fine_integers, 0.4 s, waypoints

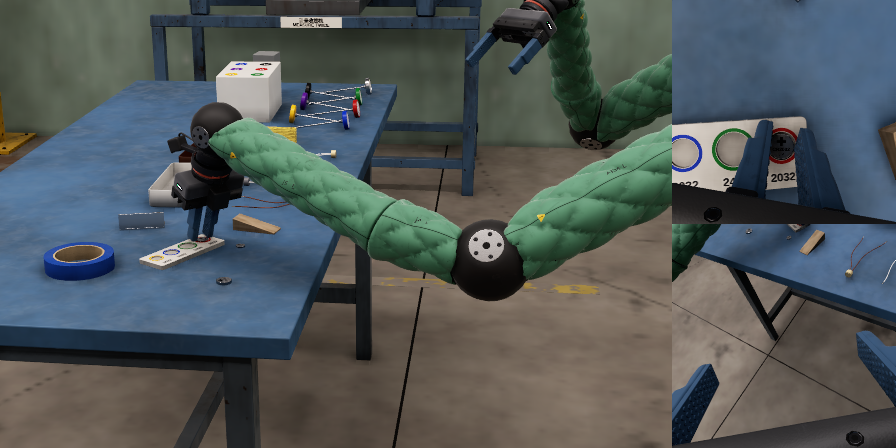R 575 -125 260, 53 59 -61, 72 -70 -4, 110. L 1039 227 23, 27 -23 -93, -65 -76 0, 19. Camera 410 1950 661, 21 -92 -33, -98 -22 -1
57479,-12470,26042,-23324,-9539,-11223,11000,103876,22735,2279,27860,-10314,5186,1932

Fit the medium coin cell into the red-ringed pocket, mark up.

57490,-12469,26029,-23326,-9547,-11233,11000,103885,22743,2266,27864,-10312,5189,3432
